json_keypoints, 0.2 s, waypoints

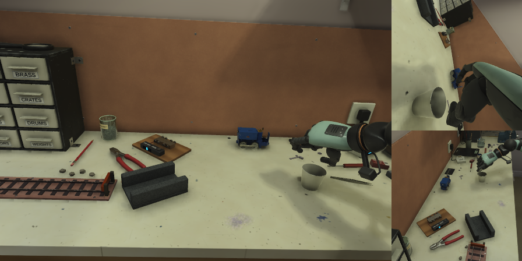R 460 -21 88, 57 -12 -81, 53 81 26, 28, tips 15 17 108, 24 77 110, 5 44 74, -11 40 66, -27 38 59. Camera -118 316 414, 91 -4 -42, -2 -100 5
{"arm": {"points": [391.0, -6.7, 184.9, 446.9, -40.6, 81.4, 472.6, -1.7, 93.9], "thumb": [15.3, 16.8, 108.4], "index": [23.6, 76.6, 109.8], "middle": [5.0, 43.6, 73.9], "ring": [-11.3, 40.2, 66.0], "little": [-27.1, 37.7, 59.2]}}

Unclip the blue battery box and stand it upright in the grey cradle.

{"arm": {"points": [429.1, 15.6, 208.1, 470.0, -21.2, 97.6, 507.6, 19.7, 113.0], "thumb": [15.3, 8.6, 118.1], "index": [23.6, 83.8, 119.0], "middle": [5.0, 43.4, 73.5], "ring": [-11.3, 40.2, 66.1], "little": [-27.3, 37.8, 59.3]}}
